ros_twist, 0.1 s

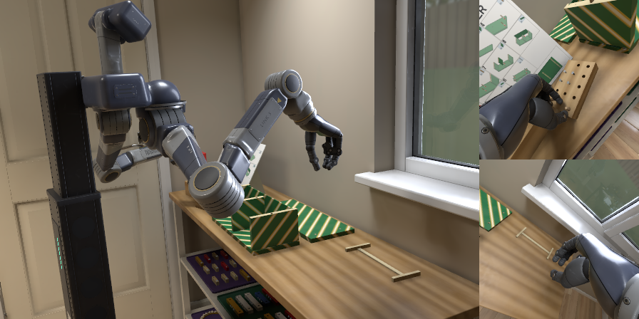R 404 -449 1093, 0 0 -100, 99 -17 0, 14, tips 15 32 125, 23 61 126, 6 61 126, -10 40 66, -22 39 60. L 480 413 828, 0 0 -100, -87 50 0, 7, tips 15 -31 124, 15 -63 126, 7 -44 74, -10 -41 66, -21 -40 59. Base. Camera -341 -1223 1330, 53 83 -20, 83 -55 -6

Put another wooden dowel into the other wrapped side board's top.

right_twist: {linear: {x: 0.000, y: 0.000, z: 0.000}, angular: {x: 0.00, y: 0.00, z: 0.00}}
right_gripper: {position: 0.015}
right_thumb: {thumb_x: 0.000, thumb_y: 0.000, thumb_z: 0.000}
right_index: {index_x: 0.000, index_y: 0.000, index_z: 0.000}
right_middle: {middle_x: 0.000, middle_y: 0.000, middle_z: 0.000}
right_ring: {ring_x: 0.000, ring_y: 0.000, ring_z: 0.000}
right_little: {little_x: 0.000, little_y: 0.000, little_z: 0.000}
left_twist: {linear: {x: 0.000, y: -0.009, z: -0.085}, angular: {x: 0.00, y: 0.00, z: 0.00}}
left_gripper: {position: 0.007}
left_thumb: {thumb_x: 0.000, thumb_y: 0.000, thumb_z: 0.000}
left_index: {index_x: 0.000, index_y: 0.000, index_z: 0.000}
left_middle: {middle_x: 0.000, middle_y: 0.000, middle_z: 0.000}
left_ring: {ring_x: 0.000, ring_y: 0.000, ring_z: 0.000}
left_little: {little_x: 0.000, little_y: 0.000, little_z: 0.000}
cmd_vel: {linear: {x: 0.000, y: 0.000}, angular: {z: 0.00}}
